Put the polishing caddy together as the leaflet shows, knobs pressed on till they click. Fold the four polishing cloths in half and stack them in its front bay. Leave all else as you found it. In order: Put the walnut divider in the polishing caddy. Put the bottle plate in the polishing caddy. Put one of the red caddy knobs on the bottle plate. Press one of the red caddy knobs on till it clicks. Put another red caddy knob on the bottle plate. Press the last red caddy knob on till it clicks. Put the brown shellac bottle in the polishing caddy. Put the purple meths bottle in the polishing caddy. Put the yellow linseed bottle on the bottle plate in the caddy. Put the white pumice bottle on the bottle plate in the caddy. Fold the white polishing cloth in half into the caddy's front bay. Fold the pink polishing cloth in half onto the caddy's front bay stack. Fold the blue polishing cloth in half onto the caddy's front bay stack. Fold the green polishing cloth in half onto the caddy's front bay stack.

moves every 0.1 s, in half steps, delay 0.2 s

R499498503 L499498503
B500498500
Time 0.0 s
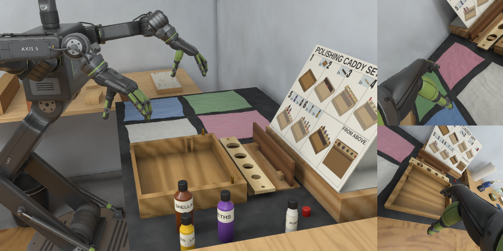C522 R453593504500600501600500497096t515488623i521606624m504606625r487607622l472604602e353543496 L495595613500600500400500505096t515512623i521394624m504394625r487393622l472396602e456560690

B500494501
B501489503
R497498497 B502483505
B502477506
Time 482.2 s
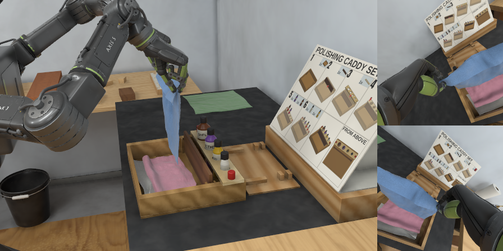C522 R487571486500600506597499523000t516551621i515565624m507545563r490543556l478542551e436562417 L476570536503600495403502476000t519460623i521446625m507455563r489457556l478458551e408530598

hold
hold
hold
hold
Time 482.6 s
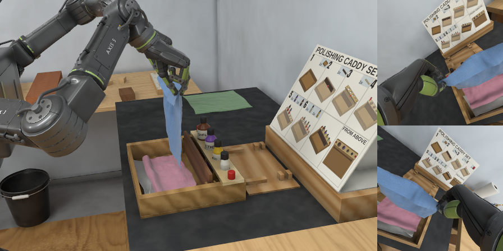C522 R487571484500600506597499523000t516551621i515565624m507545563r490543556l478542551e437562415 L476570534503600495403502476000t519460623i521446625m507455563r489457556l478458551e408530596

hold
hold
hold
hold
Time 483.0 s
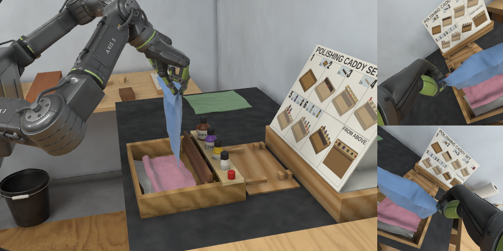C522 R487571483500600506597499523000t516551621i515565624m507545563r490543556l478542551e436562415 L476570534503600495403502476000t519460623i521446625m507455563r489457556l478458551e409530596

hold
hold
hold
hold
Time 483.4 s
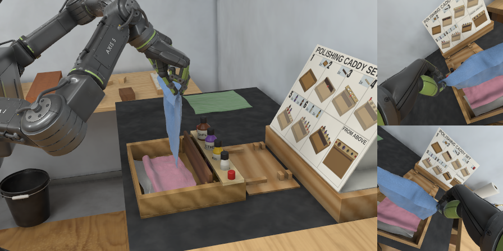C522 R487571484500600506597499523000t516551621i515565624m507545563r490543556l478542551e436562415 L476570534503600495403502476000t519460623i521446625m507455563r489457556l478458551e409530596

hold
hold
hold
hold
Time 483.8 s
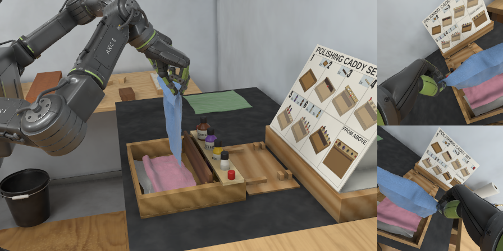C522 R487571483500600506597499523000t516551621i515565624m507545563r490543556l478542551e436562415 L476570534503600495403502476000t519460623i521446625m507455563r489457556l478458551e409530596

hold
hold
hold
hold
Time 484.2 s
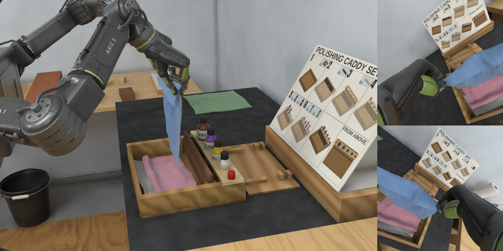C522 R487571483500600506597499523000t516551621i515565624m507545563r490543556l478542551e436562415 L476570534503600495403502476000t519460623i521446625m507455563r489457556l478458551e409530596

R494498501 L491498499500502500500
R488500498501502497500 L486500497500504500500
R483502496 L483500496
R481502495 L481502495
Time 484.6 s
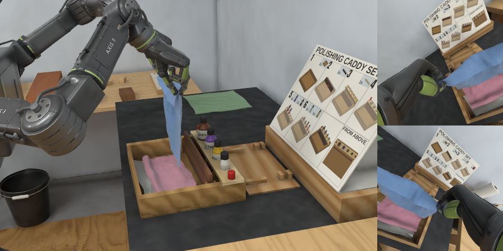C522 R487571483500600506597499523000t516551621i515565624m507545563r490543556l478542551e436562414 L475570534503600495403502477000t519460623i521446625m507455563r489457556l478458551e408530596

R481502495 L479502496
R479502496500498500500 L476502495
R476502495 L473504494500498500500
R476504495498498501500 L473504492
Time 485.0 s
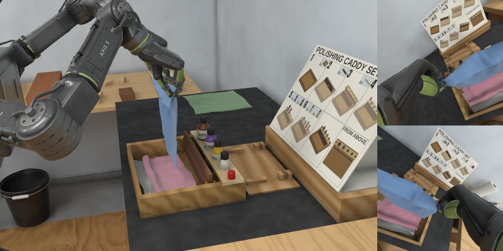C522 R483572482501600506598498522000t516551621i515565624m507545563r490543556l478542551e434563412 L472571532503600495403502478000t519460623i521446625m507455563r489457556l478458551e408529597

R476506495 L471506493500498500500
R475506493500498500500 L471506493
R473506494500498500500 L471508493498498501500
R473508494501496502500 L471508493498496501500
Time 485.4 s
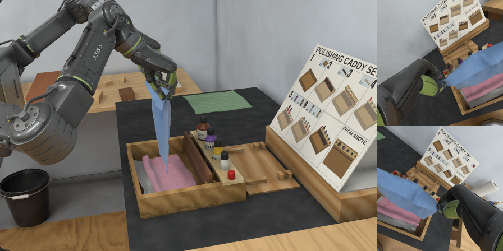C522 R479574480501600506597498523000t516551621i515565624m507545563r490543556l478542551e432564408 L466573530503600495403502476000t519460623i521446625m507455563r489457556l478458551e407529597

R474510496 L469510494
R476512495499498503500 L471512493501498502500
R477512497 L473512494
R479512496498498501500 L474512496499498503500
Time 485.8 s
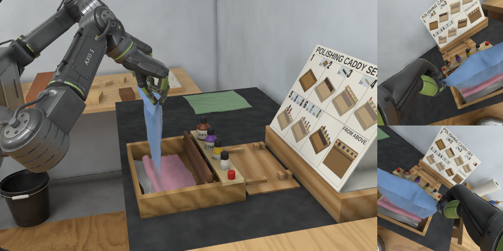C522 R473576479500600506597499526000t516551621i515565624m507545563r490543556l478542551e430566405 L460575529503600495403501474000t519460623i521446625m507455563r489457556l478458551e407528597

R481512497 L477512497
R484512498501498502500 L481514497
R487510499501498502500 L486512497500498500500
R489510500 L488512498
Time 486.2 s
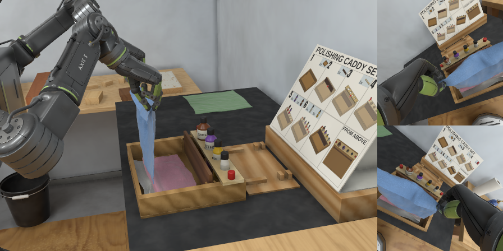C522 R469579478499600505596500527000t516551621i515565624m507545563r490543556l478542551e428567403 L455578527502600494404500473000t519460623i521446625m507455563r489457556l478458551e407528597

R493510499 L491510499
R494510501 L492510501
R494508502 L494508501
R496506502 L496508500
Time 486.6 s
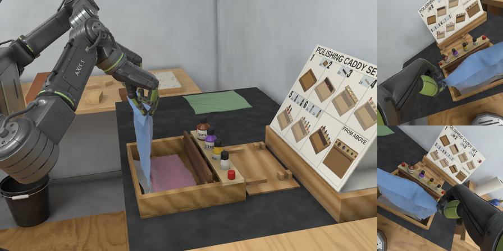C522 R468582477498600506596500527000t516551621i515565624m507545563r490543556l478542551e426568402 L454581527502600494404500472000t519460623i521446625m507455563r489457556l478458551e407529597

R498506501 L496506502
R498506501499498498500 L496506502
R496504502 L496504502500498500500
R496502502 L498504501
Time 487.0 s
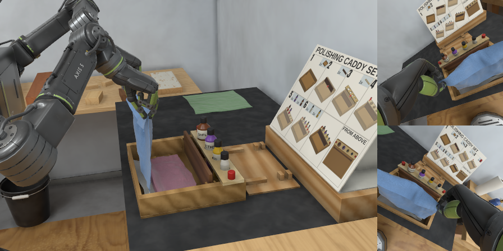C522 R468584477498600506596500528000t516551621i515565624m507545563r490543556l478542551e426569401 L453583527502600494404500472000t519460623i521446625m507455563r489457556l478458551e408530597

hold
hold
hold
hold
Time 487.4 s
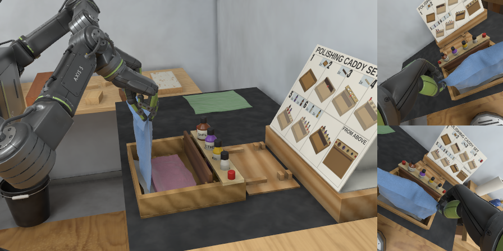C522 R468585477499600505596500528000t516551621i515565624m507545563r490543556l478542551e425569401 L453584526501600495404500472000t519460623i521446625m507455563r489457556l478458551e408530597

hold
R498500501 L497500503
R498502501500502500500 L499502503
R499504503 L499506503500502500500
R499506503 L501506502
R499506503 L501508502
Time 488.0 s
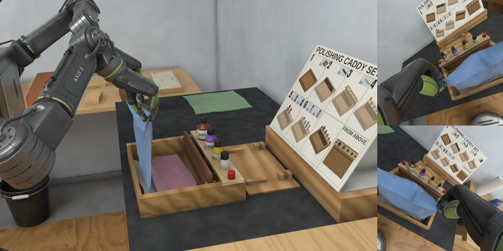C522 R468585477499600506596500528000t516551621i515565624m507545563r490543556l478542551e425570401 L453585527501600495404500472000t519460623i521446625m507455563r489457556l478458551e408530597

R499506503500502500500 L502508504
R501508502 L503508503500502500500
R503508503500502500500 L506508504
R508508503 L511510504499502498500
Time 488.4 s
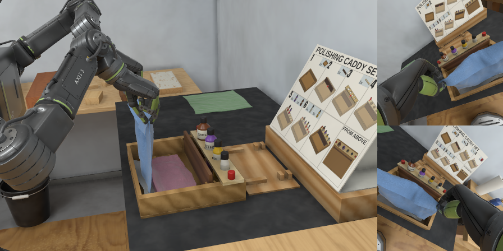C522 R468587477499600506596500527000t516551621i515565624m507545563r490543556l478542551e425571401 L454587527501600495404500473000t519460623i521446625m507455563r489457556l478458551e409532597

R511508504499502498500 L513510505
R511508506 L517508508501502497500
R514508507501502497500 L518508507501502497500
R518512506 L518510507499502498500
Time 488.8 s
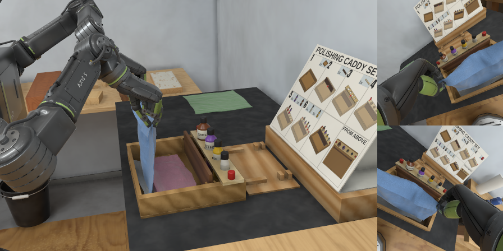C522 R470590478499600505597500526000t516551621i515565624m507545563r490543556l478542551e426572401 L457589527502600495403500474000t519460623i521446625m507455563r489457556l478458551e410534598

R519514505499502498500 L521514508499502498500
R520516507499502498500 L524516509501502497500
R519518509501502497500 L524516509501502497500
R518518507501502497500 L520518507
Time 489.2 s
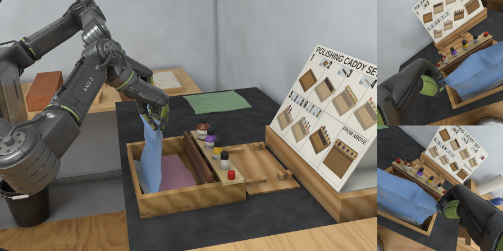C522 R475593479500600506597498524000t516551621i515565624m507545563r490543556l478542551e427573403 L462592529503600495403501476000t519460623i521446625m507455563r489457556l478458551e411536598

R518518506 L520518507499502498500
R518518506499502498500e504504505 L518516507
R515516504e504502505 L517516508
R511512506e503504503 L514514507501500497500e505504496
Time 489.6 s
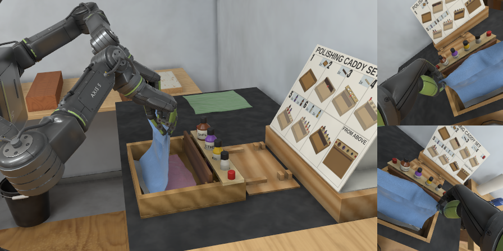C522 R479597480501600506597497523000t516551621i515565624m507545563r490543556l478542551e428575404 L467596530504600495403503477000t519460623i521446625m507455563r489457556l478458551e412539599

R509510505 L511510504
R505504502501502497500 L505502502
hold
R496496502500500500500 L496498502
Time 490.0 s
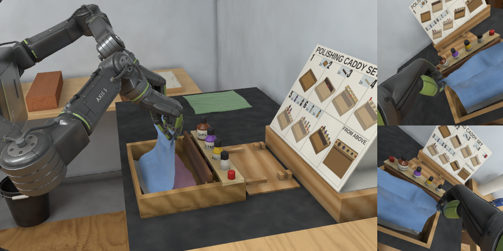C522 R482600481502600506597497523000t516551621i515565624m507545563r490543556l478542551e428576404 L471599531505600495403503477000t519460623i521446625m507455563r489457556l478458551e413540598

hold
hold
hold
hold
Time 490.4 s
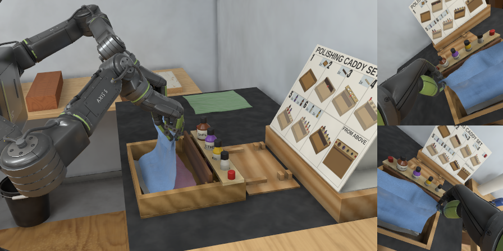C522 R482600481502600506597497522000t516551621i515565624m507545563r490543556l478542551e428576404 L471599531505600495403504477000t519460623i521446625m507455563r489457556l478458551e413540598

R499498503 L499498503
R502502504 L503502503
R506508504 L508508503500502500500
R511514504 L513514505
R515516504501502497500 L516516506499502498500
R518518506 L518518506
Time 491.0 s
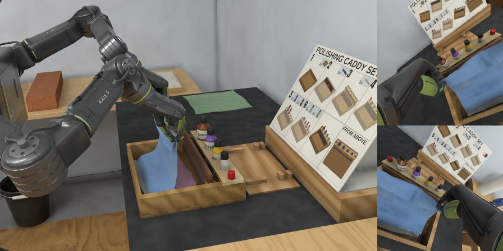C522 R484602481502600506597497522000t516551621i515565624m507545563r490543556l478542551e429577405 L473601532505600496403503478000t519460623i521446625m507455563r489457556l478458551e414542598

R516520506 L518520507
R518522507499500498500 L518522507501500497500
R520522507499502498500 L521522508
R518522507 L521522508499502498500
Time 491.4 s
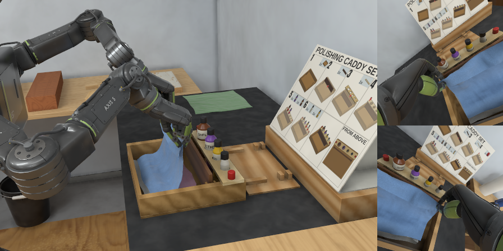C522 R489607482503600507598495521000t516551621i515565624m507545563r490543556l478542551e430579407 L477606533506600496402505478000t519460623i521446625m507455563r489457556l478458551e415545598

R518522506501500497500 L518524507499502498500
R518522506 L518522507
R515520504 L516522506501500497500
R513518505499502498500 L514518507
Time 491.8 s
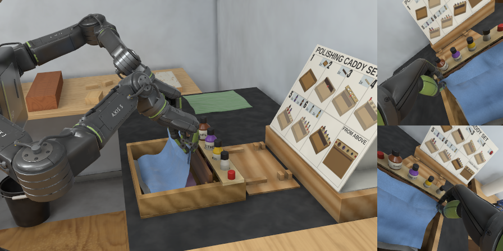C522 R493612483504600507598494521000t516551621i515565624m507545563r490543556l478542551e431582408 L482612534507600495402505479000t519460623i521446625m507455563r489457556l478458551e417549597

R513516505 L513516505
R509514505501500497500 L511514504499500498500
R506510504 L506510504
R503504501 L502504504
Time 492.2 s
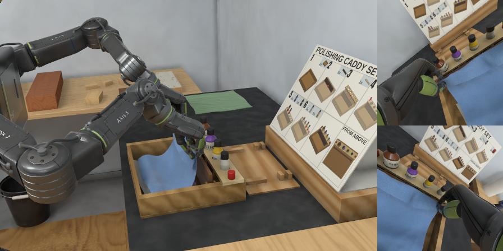C522 R496617484505600507598493520000t516551621i515565624m507545563r490543556l478542551e431584410 L486616535508600496402507479000t519460623i521446625m507455563r489457556l478458551e418552596

hold
L498498501
hold
hold
R494498501498500501500 L494498501501500502500
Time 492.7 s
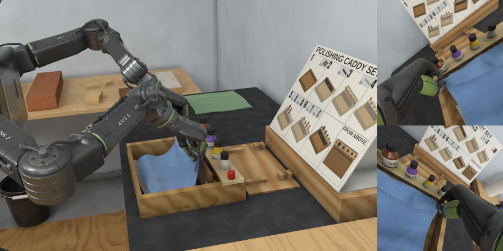C522 R497617484506600507598493521000t516551621i515565624m507545563r490543556l478542551e431584410 L486617535508600496402507479000t519460623i521446625m507455563r489457556l478458551e418552596

R489498500499500503500 L488500498499500503500
R486498497500500504500 L484500498498500505500
R483500496498500505500 L482500499498500505500
R481502495499500507500 L481500495500500504500
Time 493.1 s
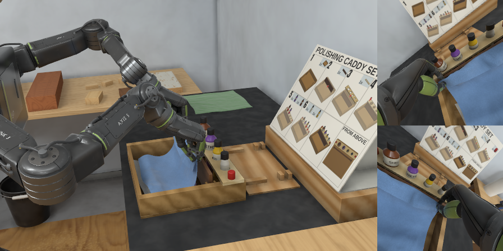C522 R495618484504600507598495521000t516551621i515565624m507545563r490543556l478542551e431584409 L484617534506600495402504479000t519460623i521446625m507455563r489457556l478458551e418552596

R479502496499500507500 L480502493499500507500
R479502496499500507500 L478504494499500507500
R477502497499500507500 L478504494499500507500
R476502495498500510500 L476504495498500510500
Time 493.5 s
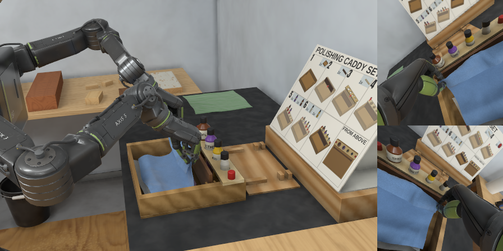C522 R491619483499600506598500521000t516551621i515565624m507545563r490543556l478542551e430584408 L480618533501600495402500479000t519460623i521446625m507455563r489457556l478458551e418552596

R475504493498500510500 L475506493498500510500
R476506495498500510500 L473508494498500510500
R475506493498500510500 L473508494498500510500
R476508495498500510500e498492494 L476508495498500510500
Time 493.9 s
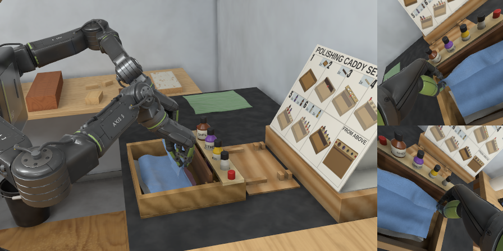C522 R486620481492600504598507520000t516551621i515565624m507545563r490543556l478542551e429584407 L475620531494600493402493479000t519460623i521446625m507455563r489457556l478458551e418552597

R476508495498498510500 L478510494498500510500
R477508497498498510500 L476512495498500510500
R479508496498500510500 L478510494498500510500
R481508495499500509500 L481510495497500508500
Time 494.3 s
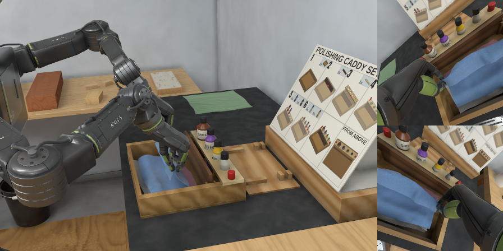C522 R481622479485599502597515521000t516551621i515565624m507545563r490543556l478542551e428583406 L470622530487599491403485479000t519460623i521446625m507455563r489457556l478458551e418554597

R482508494499500507500 L482510494499500507500
R485508496497500508500 L483510496499500509500
R486508497497500508500 L486510497498500510500
R488506498499500507500 L487510499497500508500
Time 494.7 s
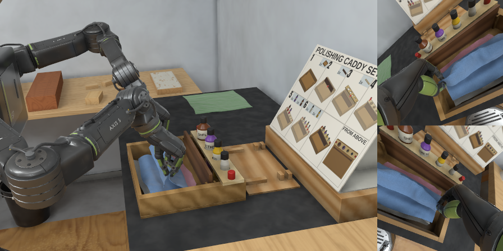C522 R478625478478598501596521520000t516551621i515565624m507545563r490543556l478542551e428583405 L467625528481598490404479479000t519460623i521446625m507455563r489457556l478458551e418555596

R489506500499500507500 L488510498498498505500
R489504500499500507500 L490508498498498505500
R491504499499498507500 L490506498498500505500
R493504499 L491504499500500504500
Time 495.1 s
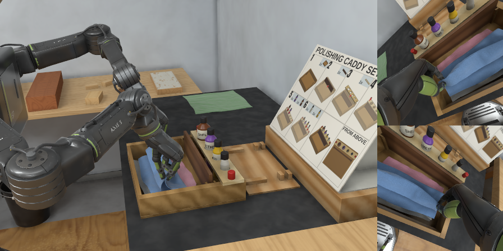C522 R475626478473596500594526520000t516551621i515565624m507545563r490543556l478542551e428583405 L464627528476596489406474479000t518460623i521446625m507455563r489457556l478458551e419557596

R493502499499500503500 L494504501500500504500
L496502500
hold
R496498502
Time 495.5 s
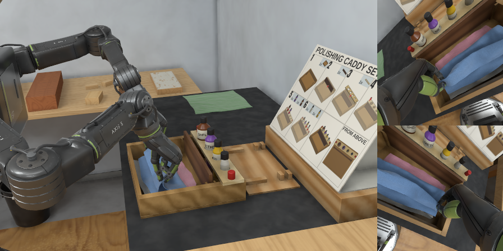C522 R474627477471596499594529521000t516551621i515565624m507545563r490543556l478542551e428583405 L463628527473595488407471479000t518460623i521446625m507455563r489457556l478458551e419558596

hold
R498498501
hold
R501496502 L499496503499500498500
R503492503501500497500 L502492504500500496500
R506488504500500496500 L507488506
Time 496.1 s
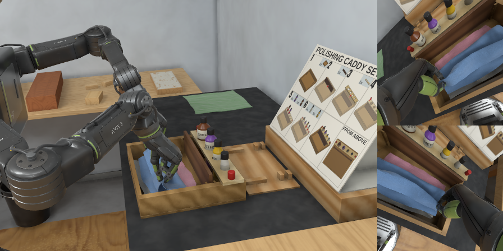C522 R474627477471596499594529520000t516551621i515565624m507545563r490543556l478542551e428583405 L463628527473595488407471479000t518460623i521446625m507455563r489457556l478458551e419557596

R509486505501500493500 L509486505502500495500
R509486507501500493500 L511484504501500493500
R511484506501500493500 L511482504501500491500
R513482505501500493500 L512482508501500491500
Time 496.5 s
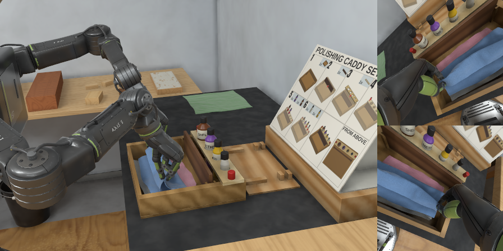C522 R476626478474597500594525521000t516551621i515565624m507545563r490543556l478542551e428583406 L465626528476596489406474479000t518460623i521446625m507455563r489457556l478458551e419556596

R514482507502500490500 L514482507502500490500
R515482509502500488500 L517482508502500490500
R517482508502500488500 L517482508502500490500
R518482507502500488500 L519482509502500488500
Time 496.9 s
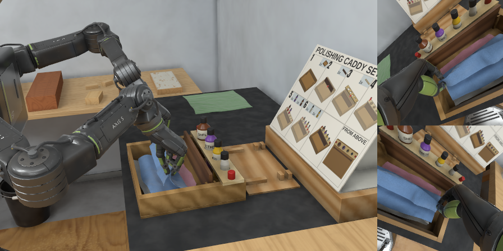C522 R480622479480598502596519521000t516551621i515565624m507545563r490543556l478542551e429583406 L469623529482598490404481479000t518460623i521446625m507455563r489457556l478458551e418554596

R518484507502500490500 L521482508503500488500
R519486509502500488500 L521484508503500488500
R521486508503502488500 L521488508502502488500
R518488507503502488500 L519490509502502488500
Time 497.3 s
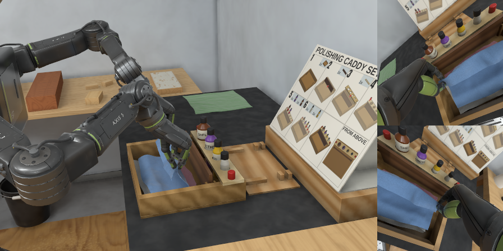C522 R485619480488599503597511521000t516551621i515565624m507545563r490543556l478542551e430582407 L474619531491599492403489478000t518460623i521446625m507455563r489457556l478458551e418553596

R518492507502500488500 L519492509502500490500
R516496506501500491500 L517496508502500490500
R515498504501502493500 L516500506502502490500
R513500505501502493500 L513502505501500493500
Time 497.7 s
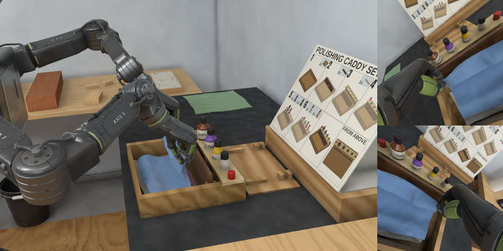C522 R490618482496600505598503521000t516551621i515565624m507545563r490543556l478542551e430583408 L479618532498600494402497479000t518460623i521446625m507455563r489457556l478458551e418552596

R511502506501500493500 L511502504499500494500
R509504505502500495500 L509504505500500496500
R506504504500500496500 L509506505500500496500
R505504502500500496500 L506506504500500496500e502500495
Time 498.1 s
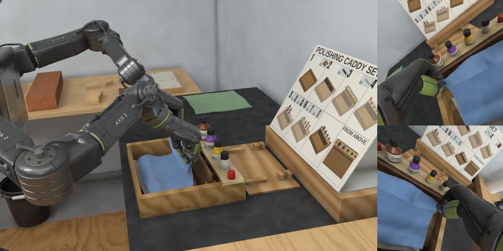C522 R493618483501600506598498520000t516551621i515565624m507545563r490543556l478542551e430584409 L482619533503600494402502480000t518460623i521446625m507455563r489457556l478458551e418554596

R505504502 L505506502
R503504503501500497500 L503504503501500497500
R503502503 L503504503
R501502502499500498500
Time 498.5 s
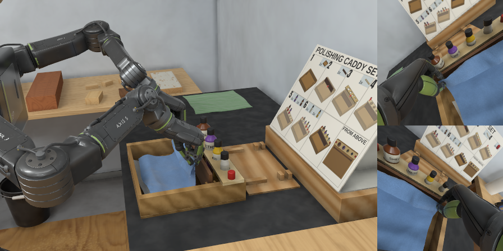C522 R495620483503600507598496520000t516551621i515565624m507545563r490543556l478542551e430585409 L484621534505600495402504480000t518460623i521446625m507455563r489457556l478458551e418554596

hold
hold
hold
hold
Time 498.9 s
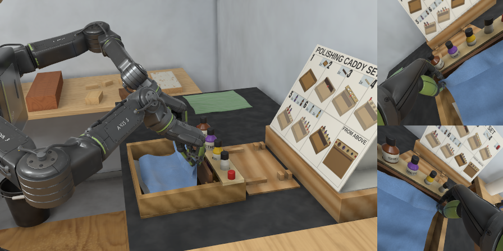C522 R495620483504600507598495520000t516551621i515565624m507545563r490543556l478542551e431585409 L485621534506600495402505479000t518460623i521446625m507455563r489457556l478458551e419554595

R494498501499500503500 L494500501
R491500499 L491502499499500503500
R488500498500500504500 L487502499500500504500
R486502497499500507500 L484502498499500507500
R484502498499500507500 L483502496499500507500
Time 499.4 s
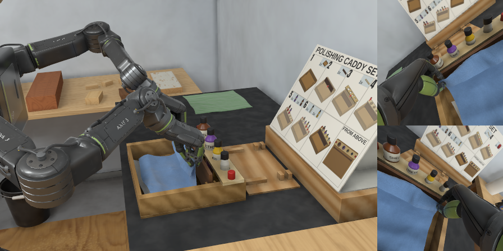C522 R494621483502600506598497520000t516551621i515565624m507545563r490543556l478542551e430585409 L483622533504600495402503479000t518460623i521446625m507455563r489457556l478458551e419554595

R482502499499500507500 L481504497499500507500
R480504498497500508500 L481504495497500508500
R479504496498500510500e498494496 L479504496498500510500
R479506496498500510500e498492496 L479506496498500510500
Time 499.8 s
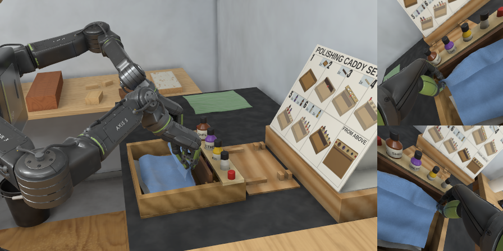C522 R490622482496600505598503520000t516551621i515565624m507545563r490543556l478542551e430585408 L480623532498600494402497479000t518460623i521446625m507455563r489457556l478458551e419554596

R479506496498500510500 L478506494498500510500
R479506496498500510500 L479508496498500510500
R479506496498498510500 L479508496498500510500
R479506496498498510500 L479508496498500510500
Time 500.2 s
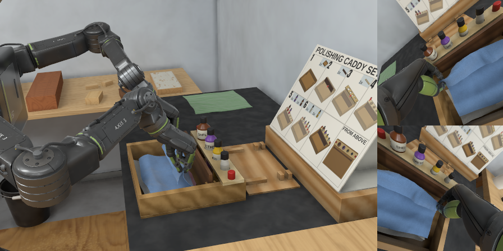C522 R486624481489599503597510520000t516551621i515565624m507545563r490543556l478542551e430584407 L475625531491599492403490480000t518460623i521446625m507455563r489457556l478458551e419555596

R481506495498500512500 L478506494498500510500
R481506495498500512500 L481506495498498510500
R483506496498500510500 L481506497498498510500
R483504496498500510500 L483506496498500510500
